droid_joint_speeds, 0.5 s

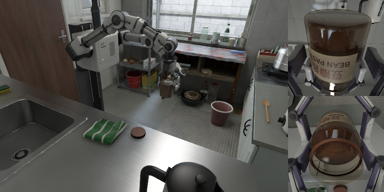R joints 128 -12 63 7 -64 -84, 679 -142 119, 0 -1 -100, 100 0 0, 80. L joints 100 -17 52 103 -80 47, 678 -142 90, -1 -100 0, 100 -1 0, 96. Torso joints 643. Camera 1020 -1051 582, -41 76 -50, 88 48 1

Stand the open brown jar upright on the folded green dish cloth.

[0.06, 0.06, 0.10, -0.03, 0.04, 0.01, 0.27, 0.10, 0.21, 0.24, -0.14, -0.16, -0.11, 0.00, 0.000]
